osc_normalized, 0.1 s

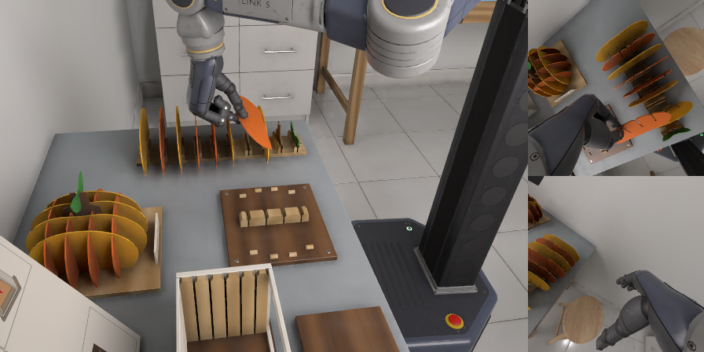R 501 -138 252, 0 0 -100, 100 0 0, 96, tips 15 -12 123, 21 106 124, 4 106 125, -13 107 122, -28 104 102. L 505 186 139, -70 -13 -71, -69 -13 71, 0, tips 15 -39 125, 17 -52 126, 6 -44 66, -10 -40 58, -21 -40 53. Base. Camera 530 898 539, -8 -80 -60, -100 8 3

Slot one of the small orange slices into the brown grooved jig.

[0.002, -0.002, -0.001, 0.000, 0.000, 0.000, -1.00, 0.000, 0.000, 0.000, 0.000, 0.000, 0.000, 0.000, 0.000, 0.000, 0.000, 0.000, 0.000, 0.000, 0.000, 0.000, -0.018, 0.030, 0.096, 0.018, -0.086, 0.000, 1.00, 0.000, 0.000, 0.000, 0.000, 0.000, 0.000, 0.000, -0.007, -0.009, 0.000, 0.000, 0.000, 0.000, 0.000, 0.000, 0.000, 0.000, 0.000]
